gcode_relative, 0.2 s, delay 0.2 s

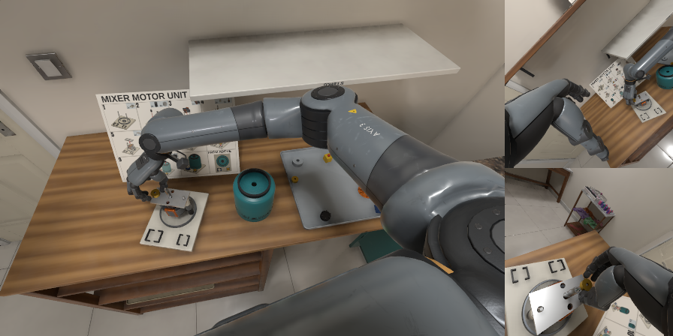R 526 127 1026, 0 -1 -100, -15 99 -1, 28, tips 17 25 123, 25 68 125, 6 72 124, -13 40 66. L 390 329 1486, 0 1 -100, -94 34 0, 96, tips 17 13 122, 29 -106 123, 6 -107 125, -18 -107 121. Base. Head -20 54. Camera 120 -24 1590, 56 -20 -80, -34 -94 0

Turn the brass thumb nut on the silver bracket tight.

T1 G91 G1 X0.8 Y0.5 Z-0.4 A0.0 B0.2 C17.2 S19.9
T1 M100 (thumb) 0.2 2.4 -0.4
T1 M100 (index) 0.2 -1.7 -0.3
T1 M100 (middle) 0.0 -7.1 0.3
